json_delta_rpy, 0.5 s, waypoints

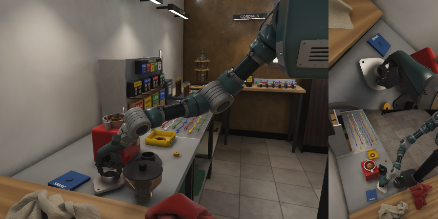R 604 48 754, 0 1 -100, 100 -1 0, 27, tips 15 18 124, 15 75 125, 6 44 74, -10 40 66, -22 39 59. Base. Camera 183 675 1167, 32 -92 -25, -94 -33 -1

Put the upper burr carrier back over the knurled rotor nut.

{"arm": {"position": {"x": 0.2, "y": 0.0, "z": 0.0}, "grip": 0.10, "thumb": {"thumb_x": 1.2, "thumb_y": 18.3, "thumb_z": -3.2}, "index": {"index_x": 2.0, "index_y": -18.0, "index_z": -4.0}, "middle": {"middle_x": 0.0, "middle_y": 0.1, "middle_z": -5.3}, "ring": {"ring_x": 0.0, "ring_y": 0.0, "ring_z": -5.2}, "little": {"little_x": 1.2, "little_y": 1.0, "little_z": -3.4}}}
